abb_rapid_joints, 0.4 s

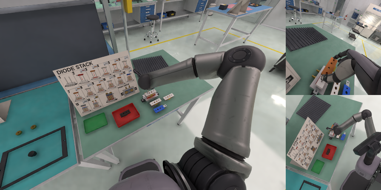R joints 132 39 35 116 66 74 -17, 528 -209 135, 44 10 -89, 21 -98 -1, 40, tips 14 6 105, 13 79 106, 6 38 53, -9 36 47. Torso joints 735. Base. Head -18 52. Camera 122 -25 601, 58 -19 -79, -31 -95 0
MoveAbsJ [132.2,38.7,34.8,116.4,66.4,73.5,-17.5], vmax, fine, tool0;
g_MoveTo 40.1;
Set_thumb [13.9,5.5,104.6];
Set_index [12.5,78.8,106.3];
Set_middle [5.6,37.7,52.9];
Set_ring [-8.7,36.3,47.2];
Set_torso [734.9];
Set_base [0.0,0.0,0.0];
Set_head [-18.0,52.0];

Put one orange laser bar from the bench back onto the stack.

MoveAbsJ [131.0,38.8,34.1,116.2,64.8,72.7,-16.4], vmax, fine, tool0;
g_MoveTo 25.3;
Set_thumb [14.4,21.7,103.6];
Set_index [13.7,63.7,107.7];
Set_middle [5.6,37.7,52.8];
Set_ring [-8.7,36.4,47.2];
Set_head [-18.0,51.9];
